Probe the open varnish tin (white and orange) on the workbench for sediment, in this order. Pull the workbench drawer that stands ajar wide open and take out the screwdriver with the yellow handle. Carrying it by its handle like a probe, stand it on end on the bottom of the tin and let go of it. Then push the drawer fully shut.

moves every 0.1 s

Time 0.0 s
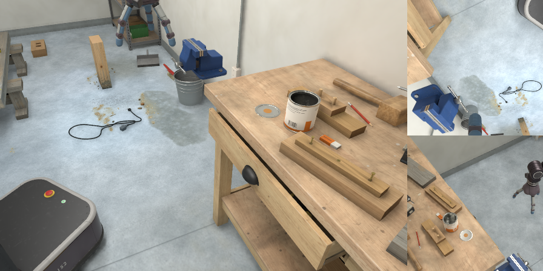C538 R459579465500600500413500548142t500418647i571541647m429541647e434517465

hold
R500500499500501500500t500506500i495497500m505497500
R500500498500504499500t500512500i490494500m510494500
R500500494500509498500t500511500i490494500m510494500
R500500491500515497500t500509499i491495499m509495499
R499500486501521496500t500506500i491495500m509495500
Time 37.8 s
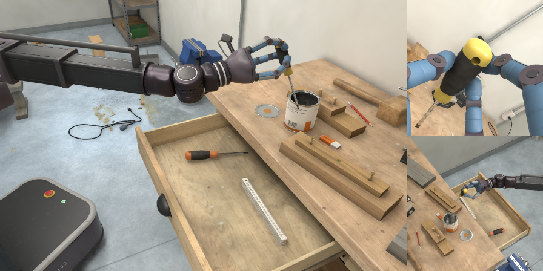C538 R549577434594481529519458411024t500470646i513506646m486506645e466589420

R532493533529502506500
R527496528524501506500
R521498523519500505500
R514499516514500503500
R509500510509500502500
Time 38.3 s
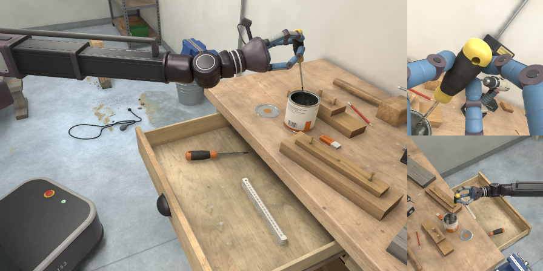C538 R560576445595479522520490403024t500470646i513506646m486506645e476588435

hold
R502500502
hold
R500499500500500500500
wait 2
R502502500500500501500
R505505501500500503500t500526488i482477483m515488490
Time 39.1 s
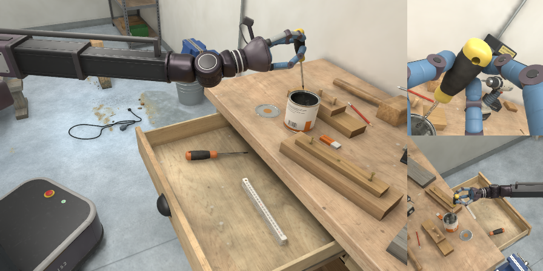C538 R561576446596479521520492402024t500470646i513506646m486506645e477589436

R511509502499500504500
R517512503498501506500
R521518504497501509500
R523523504497500511500
R522526504497500513500
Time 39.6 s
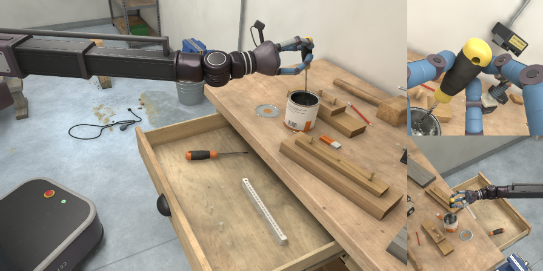C538 R568583447597490521520492402024t500470646i514506646m486506645e483589438

R520528504497500514500
R519529505497500514500
R519529505497500515500
R518528504497500514500i482478483m514487491
R516525503497500512500
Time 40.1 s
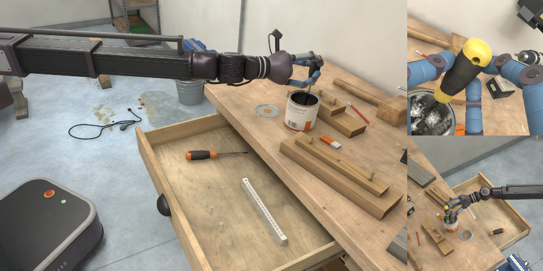C538 R576594449597510521522492403024t500470646i514506646m486506645e492588439

R512521503498500510500
R510518502498500508500
R508514502499500506500
R507511501499500505500
R505508501499500504500
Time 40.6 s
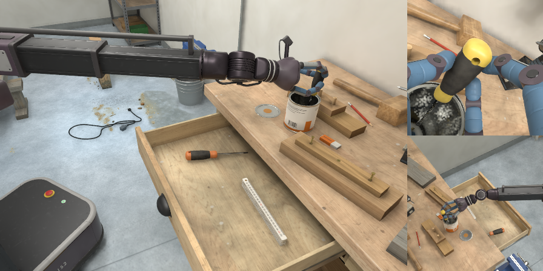C538 R582603450595524521523492403024t500470646i513506646m486506646e498588440

R504507501499500504500
R503505501
R502503501
R501501500500500501500
hold
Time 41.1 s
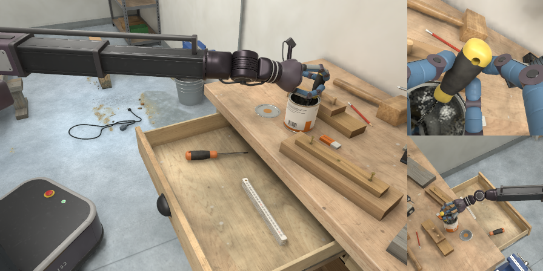C538 R583606450594528521524492403024t500470646i513506646m486506646e500588440

R500500500
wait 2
R500500500
R501501500
R501501500499500501500
R501501500
hold
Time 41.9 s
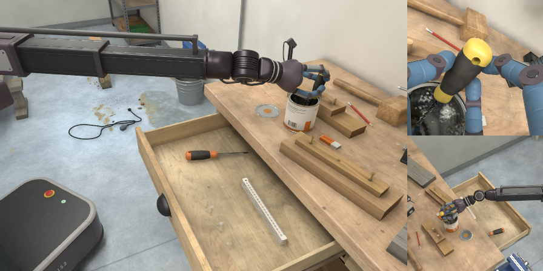C538 R583606450594529520524492403024t500470646i514506646m486506646e501588440

hold
hold
hold
Rt500514495i489491494m507493496
Rt500499500i499500500m501500500
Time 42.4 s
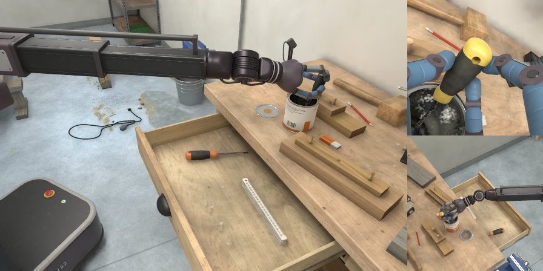C538 R583606450594529520524492403025t500469646i514507646m485506646e501588440

Ri501500500m499500500
Rt500499500m499500500
Rt500499499i502500499m498501499
Rt500498500i502501500m497501500
Rt500492500i512507500m488508500
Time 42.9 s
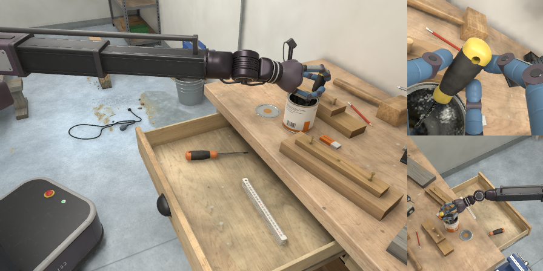C538 R583606450594529520524492403031t500466646i516508646m483508646e501588440

Rt500491501i514509501m486509501
Rt500495500
R500500500t500501500i506505500m495504500
Rt500503500m498502500
Rt500504500
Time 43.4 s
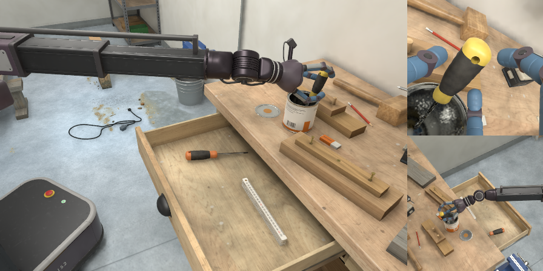C538 R583606450594529520524492403056t500460646i529517647m470516646e501588440

Rt500504500
Rt500504500
R498499500
R494498499501500499500
R487495497501500498500
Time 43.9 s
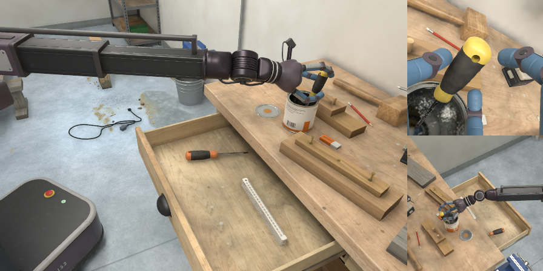C538 R582606450594528521524492403053t500465646i530517646m470517646e500588440

R478492495500500496500
R467491492499499495500
R456491489496497495500
R446494486491495495500
R439499484485492496500
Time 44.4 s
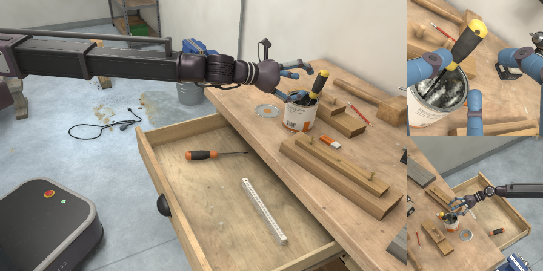C538 R564603446595523523527484405053t500465646i530517646m470517646e484588436

R434504483480490497500
R433508482477489498500
R432510482476488498500
R433511482476488498500
R433511481476488498500
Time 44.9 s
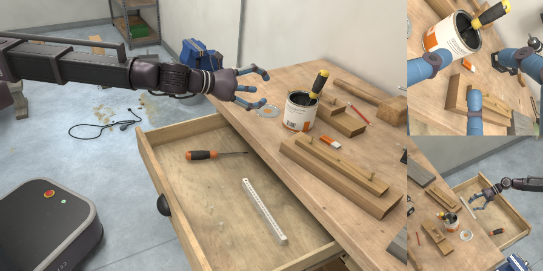C538 R534606438591529530541451423053t500465646i530517646m470517646e456588427

R433511481477488498500
R432511481477488498500
R433511481477488498500
R433512481477488498500
R433512481477488497500
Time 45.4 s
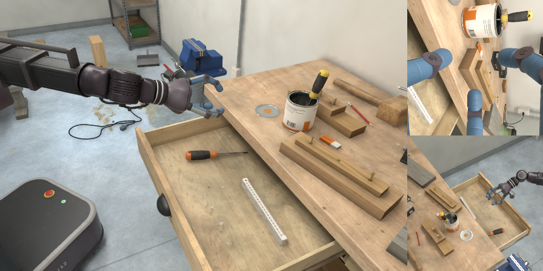C538 R503611429586537534550427453053t500465646i530517646m470517646e430588418

R433512480477487497500
R433512480477487497500
R434512480477487497500
R434512480477487497500
R436512481478488498500
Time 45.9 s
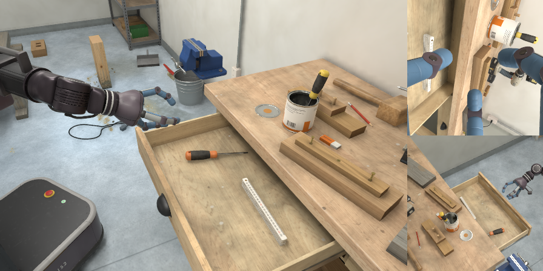C538 R473617421581546536552415492053t500465646i530517646m470517647e404588411

R440511482480488498500
R448510484482490498500
R458508487486491498500
R469506490489494499500
R479505494493496500500
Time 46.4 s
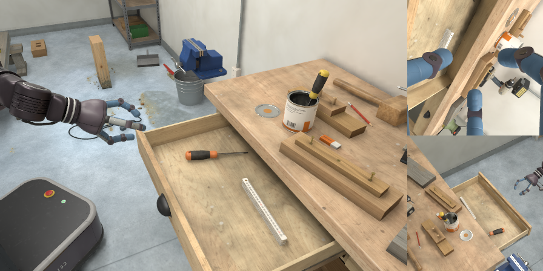C538 R453620415578552535548415519053t500465646i530517646m470517647e385588407

R488503496496498500500
R495501498498499500500
hold
R500500500
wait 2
R500501500
R500505500e501504500
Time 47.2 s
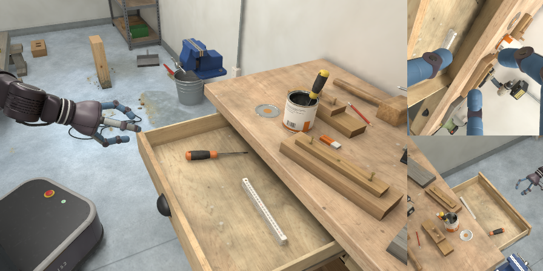C538 R451621414577553535548415522053t500465646i530517646m470517647e383588407

R500510500e500510500
R500517500e500517500
R500522500e501522500
R500528500e501525500
R500533500e502527500
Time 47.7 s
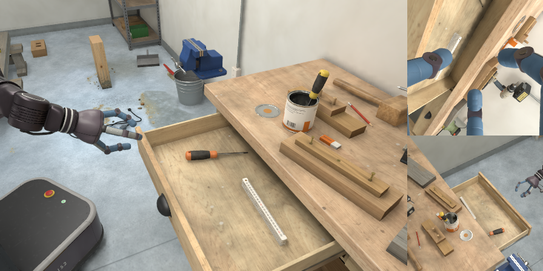C538 R451629414577553535548415522053t500465646i530517646m470517647e383596407

R500533500e502527500
R500532500e502527500
R500530500e501527500
R500531500e501527500
R500530500e501527500
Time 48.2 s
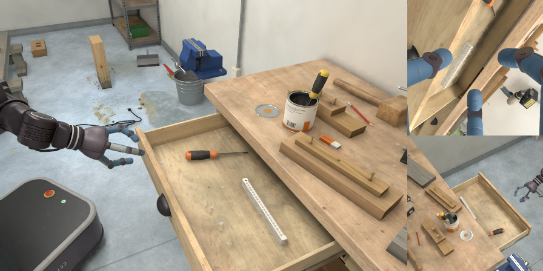C538 R451642414576554535549416523053t500465646i530517646m470517647e383608407

R500530500e501527500
R500530500e501527500
R500529500e501527500
R500530500e501527500
R500530500e501527500
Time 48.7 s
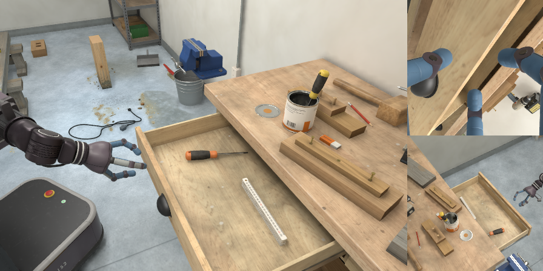C538 R451654414576554535549416523053t500465646i530517646m470517647e383621407

R500530500e501527500
R500530500e501527500
R500530500e501527500
R500530500e501527500
R500530500e501527500
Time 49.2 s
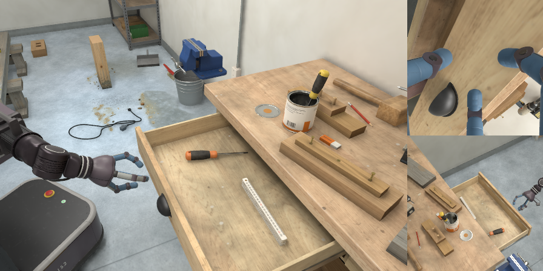C538 R451667414576554535549416523053t500465646i530517646m470517647e383633407

R500528500e500527500
R500523500e499527499
R500517500e499520499
R500510500
hold
